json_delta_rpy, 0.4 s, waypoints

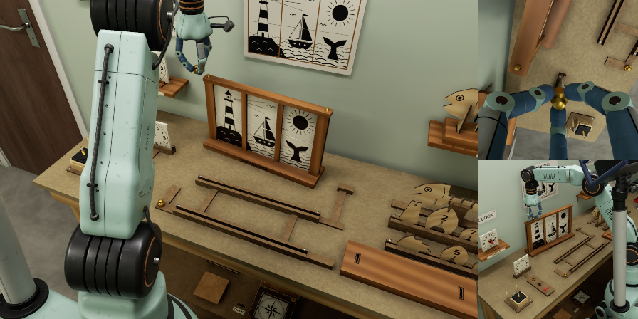R 513 153 304, -1 1 -100, -97 23 1, 15, tips 0 -14 146, 14 8 146, -14 8 146. Base. Camera -248 -314 754, 68 31 -66, 40 -91 -1

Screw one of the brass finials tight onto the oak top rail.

{"arm": {"position": {"x": 54.0, "y": -1.3, "z": -11.3}, "rotation": {"roll": -0.3, "pitch": -0.5, "yaw": 13.0}, "grip": 0.00, "thumb": {"thumb_x": 0.0, "thumb_y": 7.1, "thumb_z": -2.7}, "index": {"index_x": -10.7, "index_y": -4.6, "index_z": -5.0}, "middle": {"middle_x": 10.4, "middle_y": -5.4, "middle_z": -5.6}}, "base": {"forward": -0.4, "left": -0.4, "turn_left": 0.0}}
